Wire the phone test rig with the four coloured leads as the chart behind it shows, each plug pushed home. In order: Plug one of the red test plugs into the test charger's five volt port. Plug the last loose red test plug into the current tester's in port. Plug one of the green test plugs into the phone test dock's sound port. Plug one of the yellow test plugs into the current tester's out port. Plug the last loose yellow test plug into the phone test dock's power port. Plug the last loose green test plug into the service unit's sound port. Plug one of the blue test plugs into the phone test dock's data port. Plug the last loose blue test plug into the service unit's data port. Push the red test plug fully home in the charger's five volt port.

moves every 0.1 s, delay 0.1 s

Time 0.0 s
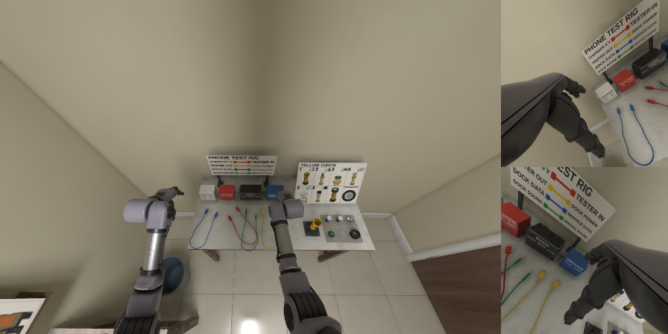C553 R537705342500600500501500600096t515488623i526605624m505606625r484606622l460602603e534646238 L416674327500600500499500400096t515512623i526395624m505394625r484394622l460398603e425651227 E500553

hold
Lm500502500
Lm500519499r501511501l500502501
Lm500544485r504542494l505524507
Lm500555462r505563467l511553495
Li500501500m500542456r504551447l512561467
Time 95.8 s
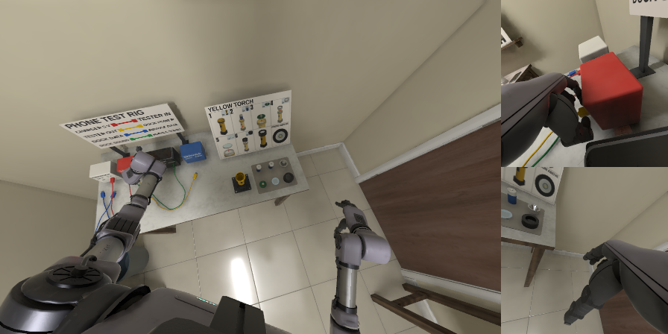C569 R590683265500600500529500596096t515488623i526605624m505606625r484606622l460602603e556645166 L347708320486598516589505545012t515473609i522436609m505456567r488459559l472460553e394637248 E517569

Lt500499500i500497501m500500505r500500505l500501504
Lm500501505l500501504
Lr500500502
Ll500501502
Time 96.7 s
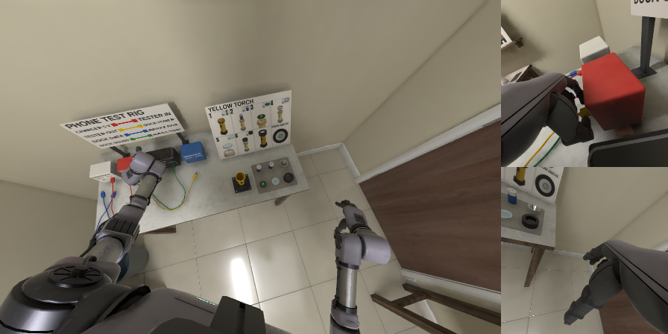C569 R590683265500600500529500596096t515488623i526605624m505606625r484606622l460602603e556645166 L348706318486598516589505545012t515472609i523434610m505457574r489460566l473463560e392636244 E517569

L506488475
L506492474i500501500
L504495481
L503497491
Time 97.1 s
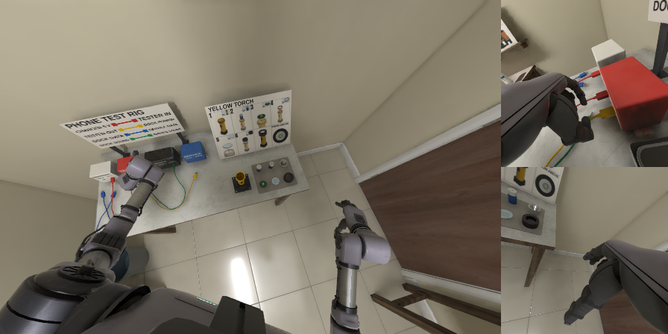C569 R590684265500600500529500596096t515488623i526605624m505606625r484606622l460602603e556645166 L350701309486598516589505545011t515472609i522435610m505457574r489460566l473463560e385634233 E517569

L501499497
hold
hold
hold
hold
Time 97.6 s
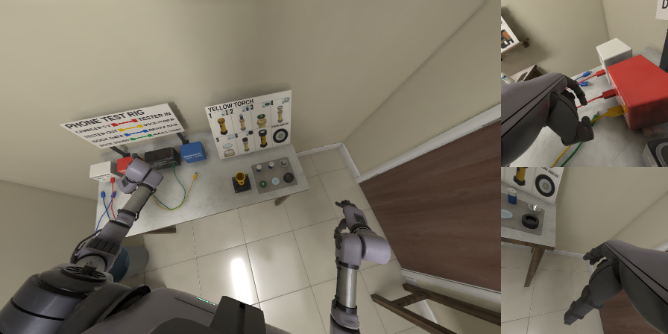C569 R590683265500600500529500596096t515488623i526605624m505606625r484606622l460602603e556645166 L350701307486598516589505545011t515472609i522435610m505457574r489460566l473463560e384634232 E517569

hold
L513500502500503499500
L528499505500507499500
L542500507500510499500
L548500508500511499500
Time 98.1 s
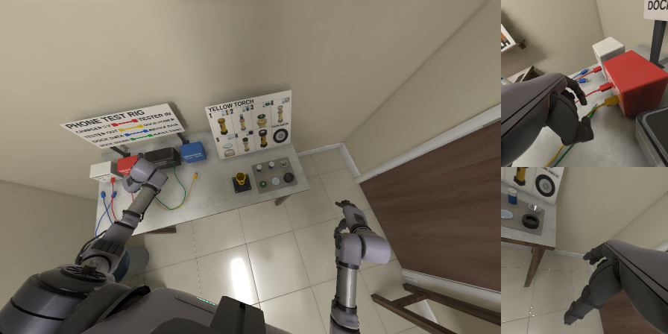C569 R596684263500600500529500596096t515488623i526605624m505606625r484606622l460602603e563645164 L367701306489598517593504538011t515472609i522435610m505457574r489460566l473463560e396638227 E517569

L551499508500512499500
L553499508500513499500
L551500508500513499500
L552500509500513499500
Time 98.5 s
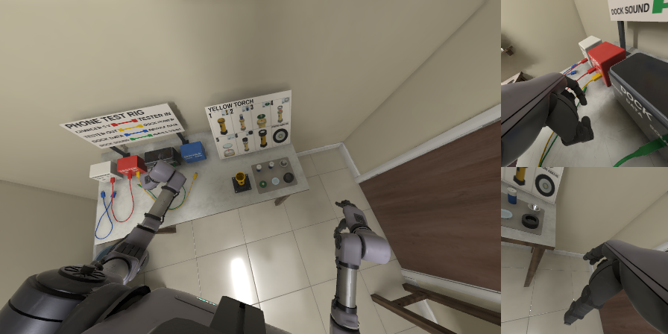C569 R590683265500600500529500596096t515488623i526605624m505606625r484606622l460602603e556645166 L380700312493598518598503522011t515472609i522435610m505457574r489460566l473463560e400643228 E517569

L552499509501513499500
L552499509501513499500
L552500508500513499500
L551502509500513498500
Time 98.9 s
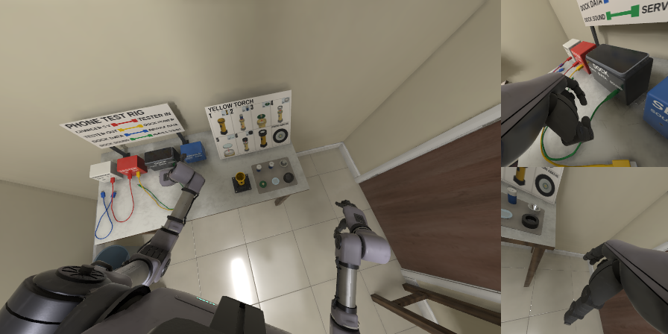C569 R590683265500600500529500596096t515488623i526605624m505606625r484606622l460602603e556645166 L402700316497598519600502503011t515472609i522435610m505457574r489460566l473463560e417648227 E517569

L543513508500511498500
L531524506501508499500
L516528504
L505526502
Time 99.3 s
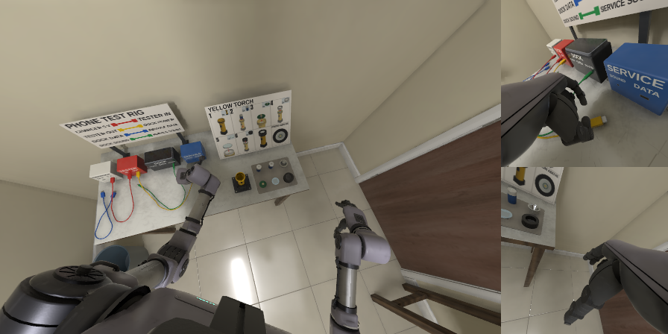C569 R590683265500600500529500596096t515488623i526605624m505606625r484606622l460602603e556645166 L419708319502598519599501488011t515472609i522435610m505457574r489460566l473463560e433650227 E517569

L499515501500500500500
hold
hold
hold
hold
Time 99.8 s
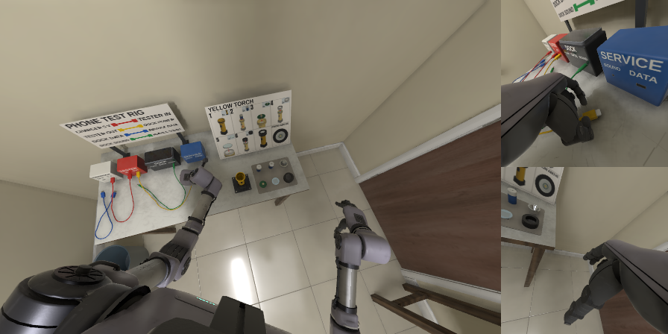C569 R590684265500600500529500596096t515488623i526605624m505606625r484606622l460602603e556645166 L419712320502598519599501488011t515472609i522435610m505457574r489460566l473463560e433650228 E517569

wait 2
L499507498
L498513497500501500500
L498514497
L499511499
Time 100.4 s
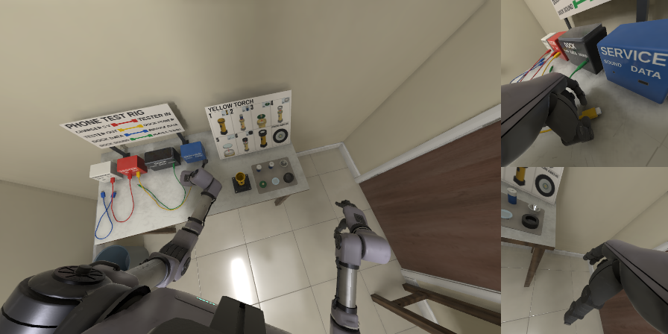C569 R590683265500600500529500596096t515488623i526605624m505606625r484606622l460602603e556645166 L418715319502598519599501488011t515472609i522435610m505457574r489460566l473463560e433650228 E517569

L500506500
hold
Lt501500500i500502499
Lt501496500i500505499
hold
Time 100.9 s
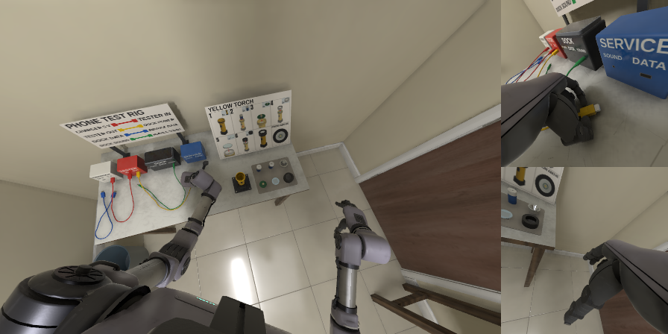C569 R590684265500600500529500596096t515488623i526605624m505606625r484606622l460602603e556645166 L418717319502598519599501488010t515471608i522436610m505457574r489460566l473463560e433650228 E517569

Li499505500
Lt500502500i500500501
Lt501494497i500507496m500500499r500500499l500500499
Lt502485493i499514491m500500497r500500497l500500497
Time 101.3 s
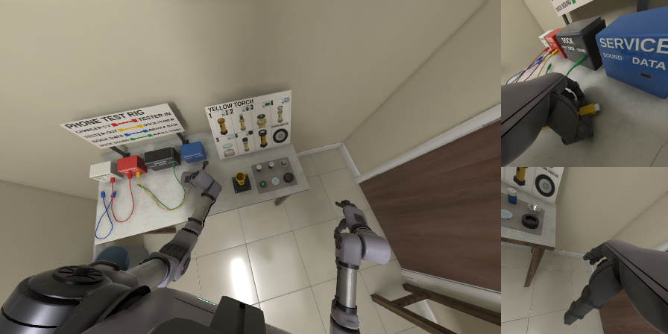C569 R590684265500600500529500596096t515488623i526605624m505606625r484606622l460602603e556645166 L418717319502598519599501488006t516469608i522440610m505457574r489460566l473463560e433650228 E517569

Lt503478489i499519486
Li499518488m500500497r500500497
Lt503482492i499517490m500500497r500500497l500500498
Lt502487495i499513493m500500497l500500498
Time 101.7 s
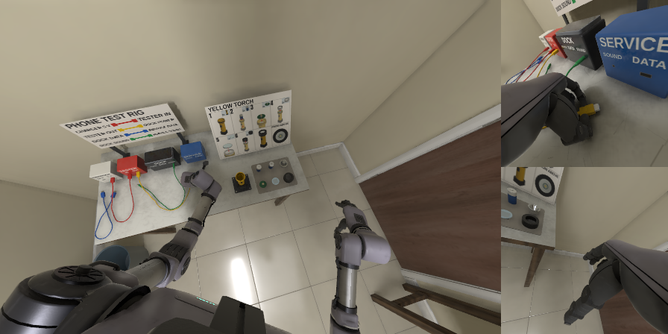C569 R590683265500600500529500596096t515488623i526605624m505606625r484606622l460602603e556645166 L418717319502598519599501488004t515468607i522441609m505456571r489460563l473463557e433650228 E517569

Lt502491497i499510495m500500497r500500497l500500498
Lm500500497r500499497l500500498
Lm500500497l500499498
Lt502488495i499512493m500500497r500499498l500499498
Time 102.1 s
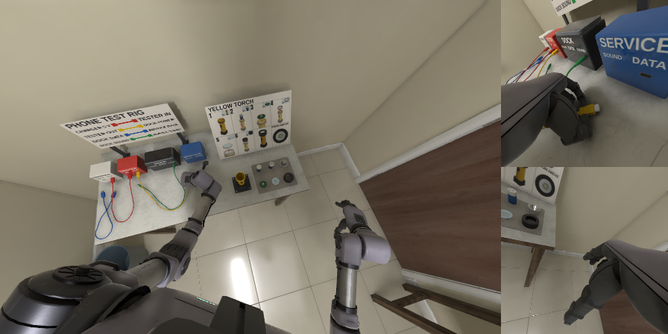C569 R590683265500600500529500596096t515488623i526605624m505606625r484606622l460602603e556645166 L418717319502598519599501488003t515467607i522441609m505456567r489460559l473462555e433650228 E517569

L500494499t503485493i499514491m500500497r500499498l500499498
L500485497t503483492i499516490m500499498l500499498
L501473491t503485493i499515491r500499499
L502463483t502489496i499511494m500499499r500499499l500499499
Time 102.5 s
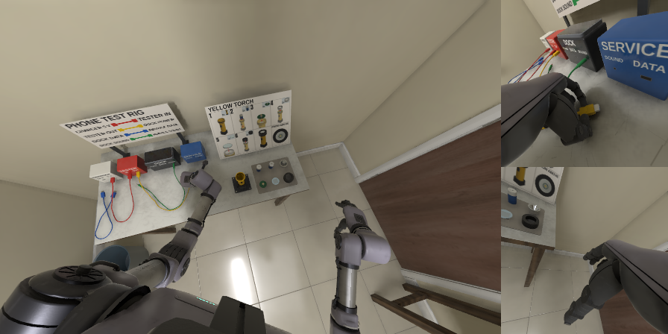C569 R590683265500600500529500596096t515488623i526605624m505606625r484606622l460602603e556645166 L418714318502598519599501488004t515467608i522441609m505456563r488458556l473461552e433650227 E517569

L502458478t503488495i499513493r500499499l500499499
L501457477500499500500t503485493i499515491
L492463478500495500500t504483492i499517489
L479471478500491500500t504480490i499519487
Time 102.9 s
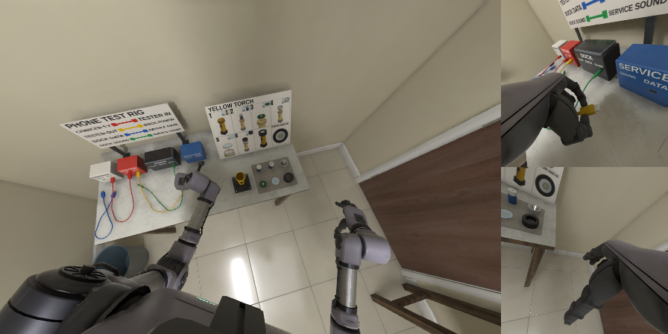C569 R590683265500600500529500596096t515488623i526605624m505606625r484606622l460602603e556645166 L419698310502598520599501488004t515468608i522441610m505455562r488457555l472460551e433650217 E517569

L466482481499487500500t504478488i498520485
L459492485499484500500
L457498489500483500500i498521485
L457499489500482500500
